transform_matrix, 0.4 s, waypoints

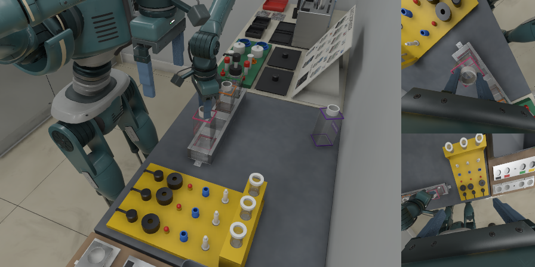R 366 -199 431, 0 0 -100, 0 -100 0, 110. L 362 20 180, 1 0 -100, -65 76 0, 36. Base. Camera 626 -636 740, -29 68 -68, 92 39 0
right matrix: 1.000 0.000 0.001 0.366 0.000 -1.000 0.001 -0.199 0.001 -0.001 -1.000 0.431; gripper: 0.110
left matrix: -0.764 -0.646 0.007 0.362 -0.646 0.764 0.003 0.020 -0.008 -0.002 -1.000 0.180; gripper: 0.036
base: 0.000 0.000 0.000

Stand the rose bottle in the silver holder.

left matrix: -0.764 -0.645 0.007 0.362 -0.645 0.764 0.003 0.020 -0.007 -0.002 -1.000 0.150; gripper: 0.028
